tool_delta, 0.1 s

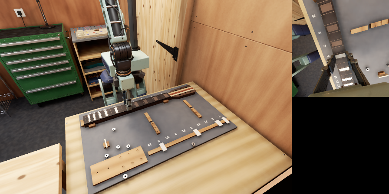R -99 501 550, 0 100 0, 41 0 -91, 39. Base. Camera 561, 0 64 77, 100 1 0

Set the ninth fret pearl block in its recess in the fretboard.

R500500501500500500515 B500500500
